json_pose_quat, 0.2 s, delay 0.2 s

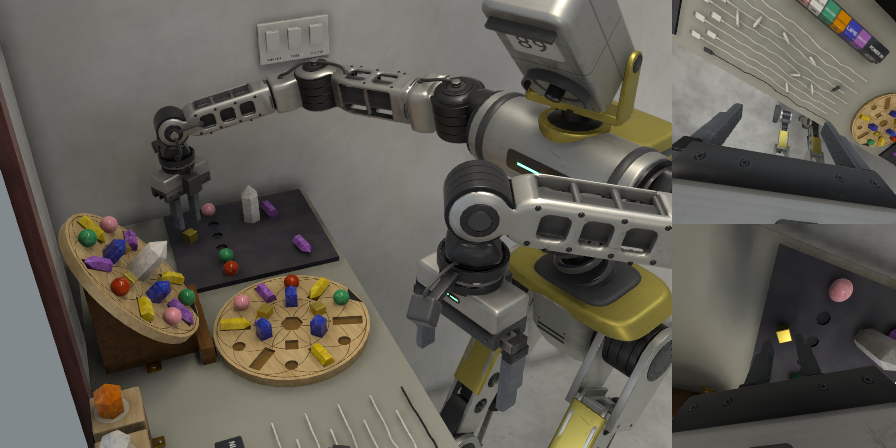R 402 -620 864, 0 0 -100, -98 -22 0, 31. L 470 210 1130, 0 0 -100, 0 -100 0, 110. Base. Camera 931 624 1728, -49 -67 -56, -80 60 -3
{"right": {"position": [0.402, -0.620, 0.864], "rotation": [0.000, -0.780, 0.626, 0.003], "gripper": 0.031}, "left": {"position": [0.470, 0.210, 1.130], "rotation": [0.000, 1.000, 0.001, 0.000], "gripper": 0.110}, "base": [0.000, 0.000, 0.000]}

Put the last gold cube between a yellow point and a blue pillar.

{"right": {"position": [0.401, -0.620, 0.857], "rotation": [-0.001, -0.783, 0.623, 0.002]}}
